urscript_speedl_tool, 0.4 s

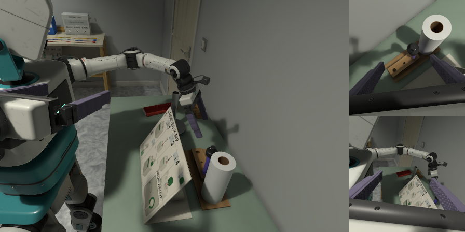R -188 212 346, 17 30 94, 98 -6 -16, 128. L 164 503 643, 46 88 -15, -31 0 -95, 122. Base. Camera 784, 5 58 81, 100 -9 0

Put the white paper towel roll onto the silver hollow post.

speedl(in_tool([0.000, 0.000, 0.000, 0.00, 0.00, 0.00]), a=5) # right
rq_move(0) # right
speedl(in_tool([0.122, 0.175, 0.094, 0.02, 0.02, -0.05]), a=5) # left
rq_move(12) # left
set_base([0.000, 0.000, 0.000])
